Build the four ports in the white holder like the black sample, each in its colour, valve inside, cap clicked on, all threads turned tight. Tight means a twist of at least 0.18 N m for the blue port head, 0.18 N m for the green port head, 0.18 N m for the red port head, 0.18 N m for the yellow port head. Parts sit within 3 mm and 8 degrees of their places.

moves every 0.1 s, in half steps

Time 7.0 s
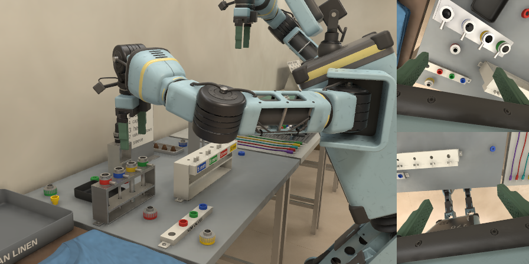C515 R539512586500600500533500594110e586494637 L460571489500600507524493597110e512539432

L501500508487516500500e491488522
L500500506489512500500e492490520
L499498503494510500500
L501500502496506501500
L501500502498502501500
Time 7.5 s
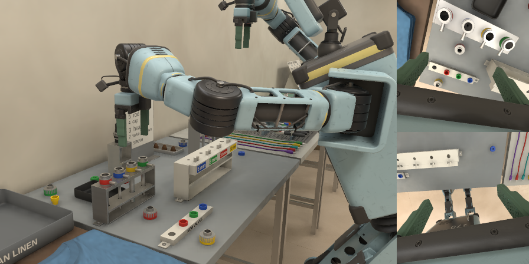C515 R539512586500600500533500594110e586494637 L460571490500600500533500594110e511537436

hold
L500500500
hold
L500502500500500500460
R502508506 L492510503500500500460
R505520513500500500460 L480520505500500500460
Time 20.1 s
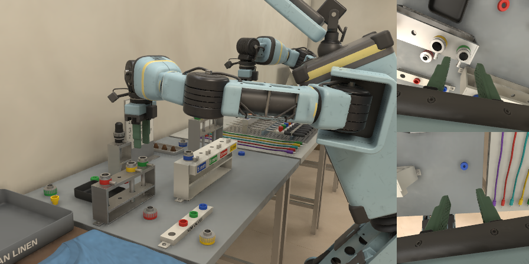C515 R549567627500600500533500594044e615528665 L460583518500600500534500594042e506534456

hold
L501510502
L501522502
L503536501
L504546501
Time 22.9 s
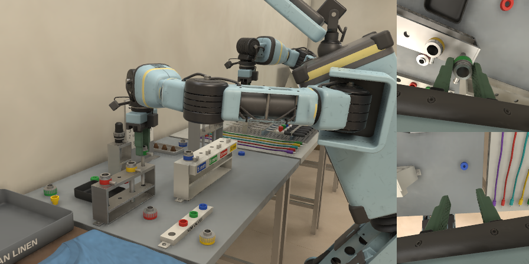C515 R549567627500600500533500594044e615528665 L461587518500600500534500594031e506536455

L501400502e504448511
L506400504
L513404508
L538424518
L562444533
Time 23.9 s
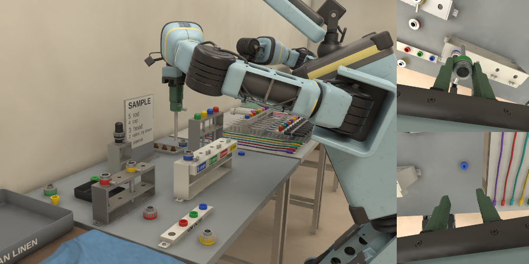C515 R549567627500600500533500594044e615528665 L488558532500600500534500594031e508520460

L589514547
L573530538
L555536530
L529538515
L508530506
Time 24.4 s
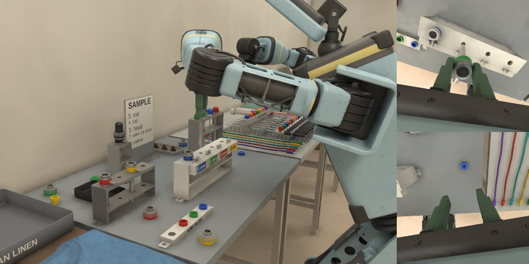C515 R549567627500600500533500594044e615528665 L505565542500600500534500594031e508522466

L500518500
hold
hold
hold
L502508499
L502516499
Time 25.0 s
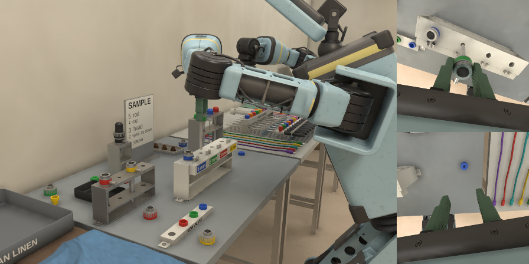C515 R549567627500600500533500594044e615528665 L505568542500600500534500594031e507524465

L502516499
L500510500
L500508500
L500508500
L500506500
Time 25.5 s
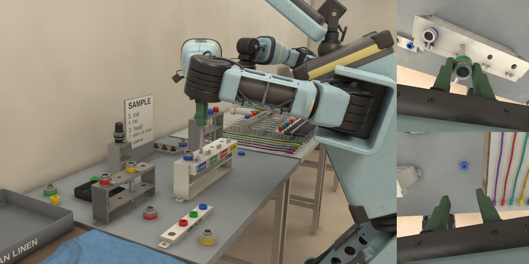C515 R549567627500600500533500594044e615528665 L505571542500600500534500594031e507526465

L500504500
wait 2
L500500500
hold
L500502500
L500512500
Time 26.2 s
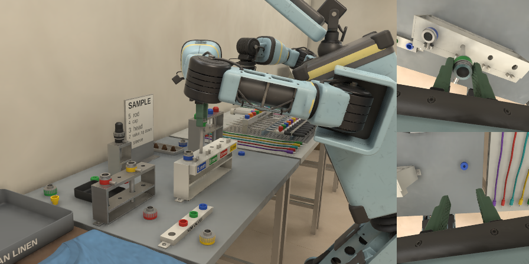C515 R549567627500600500533500594044e615528665 L505572542500600500534500594031e507526465

L500526500
L500552500e497520497
L499574498e495530493
L501578497e496534499
L500568500
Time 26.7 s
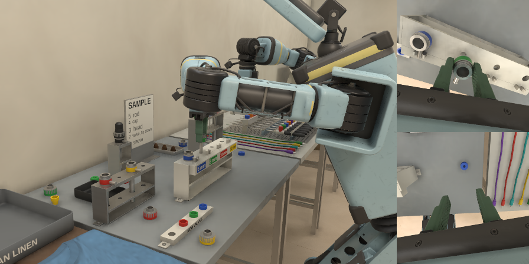C515 R549567627500600500533500594044e615528665 L505587541500600500534500594031e506533465

L500550500
L502532499
L500512500
L500504500
hold
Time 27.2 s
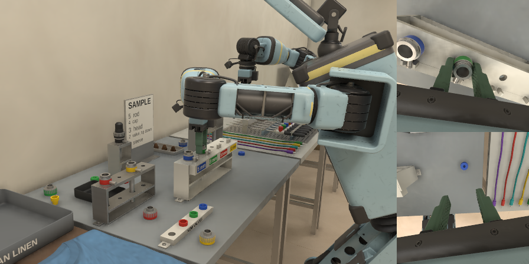C515 R549567627500600500533500594044e615528665 L505594542500600500534500594031e505537464

hold
L500500500500500500511
hold
hold
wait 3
L500484500
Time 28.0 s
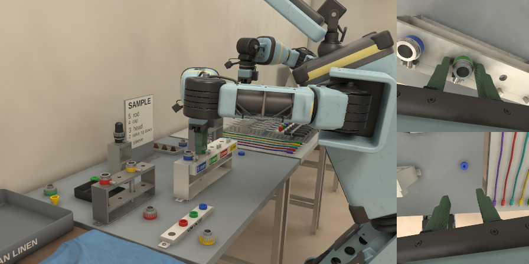C515 R549567627500600500533500594044e615528665 L505595542500600500534500594042e505537464

L499468498
L491456493
L481452483
L456460460
L435474440
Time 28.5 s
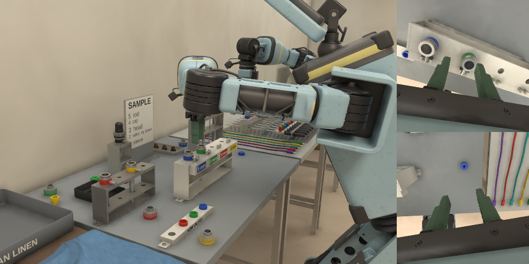C515 R549567627500600500533500594044e615528665 L501584537500600500534500594042e506532460

L422486428e507494440
L420494424e508496444
L420498424e508502451
L421502426e508506457
L419502425e508504463
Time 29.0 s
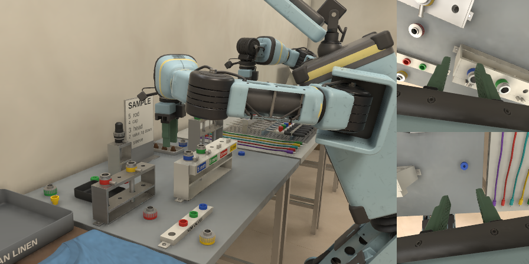C515 R549567627500600500533500594044e615528665 L479582517500600500534500594042e508532446

L419502425
L419502425
L419502425
L419500425
L421502426
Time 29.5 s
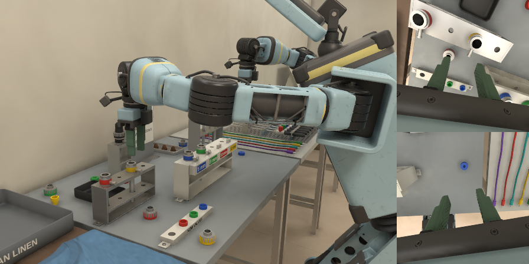C515 R549567627500600500533500594044e615528665 L457583497500600500534499594042e509534440

L424502429e497494510
L429502436
L445500451
L466500470
L485500486
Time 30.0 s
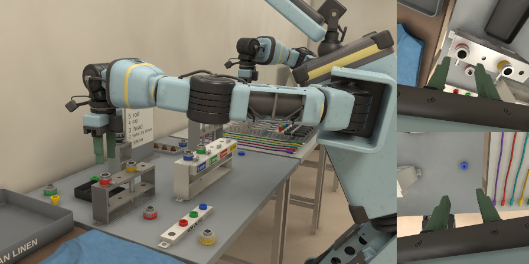C515 R549567627500600500533500594044e615528665 L441583482500600500534499594042e508534444

hold
hold
hold
L500508500
L501520502
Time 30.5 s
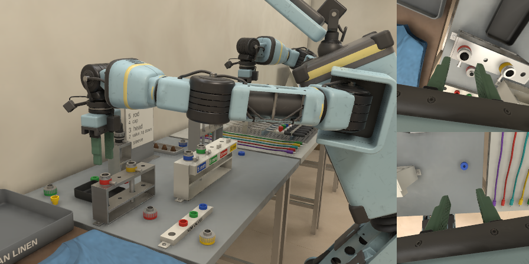C515 R549567627500600500533500594044e615528665 L441584481500600500534500594042e508534444

L501538504
L501548504
L503548503
L501540502
L500532500
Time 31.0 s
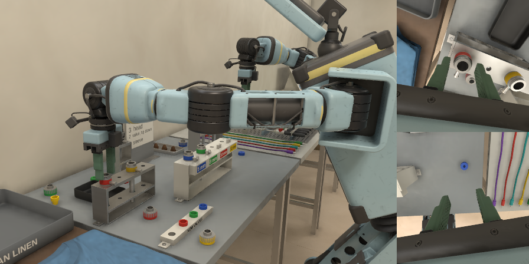C515 R549567627500600500533500594044e615528665 L441595482500600500534500594042e508540444

L500524500
L500512500
L500504500
hold
L500500500500500500483
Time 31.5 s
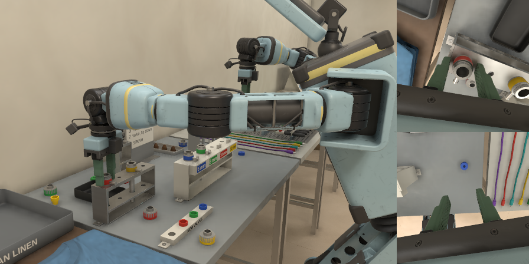C515 R549567627500600500533500594044e615528665 L441598482500600500534500594042e508541444

hold
hold
hold
hold
L500500500500500500493
L500500500500500500504
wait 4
L500484500
L500464500
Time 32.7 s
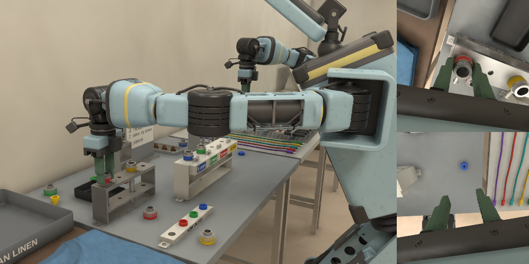C515 R549567627500600500533500594044e615528665 L441596482500600500534500594031e508541444

L500434500e499466503
L500410500e500454506
L501394502e500450513
L501390504e502448518
L510398511
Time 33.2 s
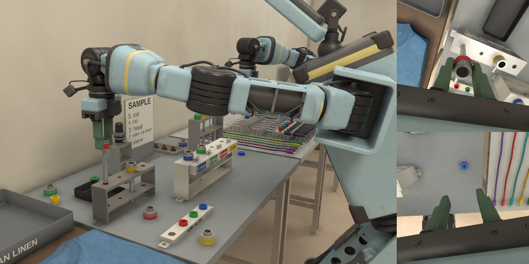C515 R549567627500600500533500594044e615528665 L441570482500600500534500594031e508530446

L523410524
L543436544
L561454566
L573474576e503486497
L576486579e504488499
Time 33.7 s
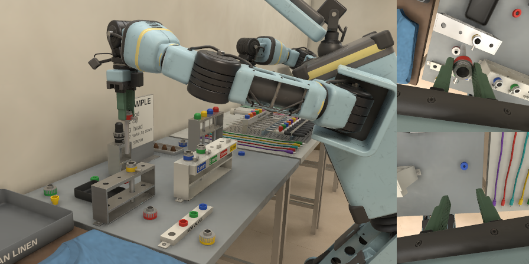C515 R549567627500600500533500594044e615528665 L456557497500600500534501594031e510522446

L577496581e502492506
L577498581e497496516
L577504581e495498523
L578502583e496492531
L577504581e496490537
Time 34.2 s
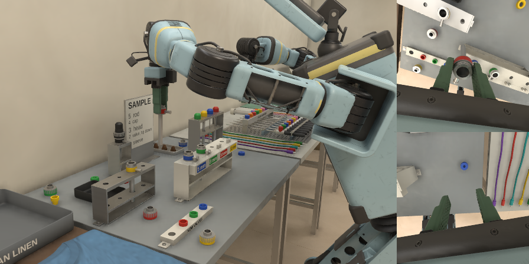C515 R549567627500600500533500594044e615528665 L477557519500600500534500594031e509521451

L577502581
L577500581
L577502581
L576504579
L577506581e504486566
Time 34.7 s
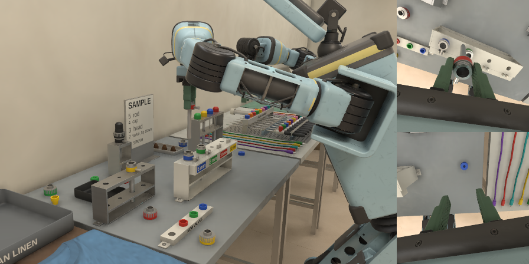C515 R549567627500600500533500594044e615528665 L498558541500600500534500594031e508519465

L577508581
L573512576
L564524567
L550534552
L530536530
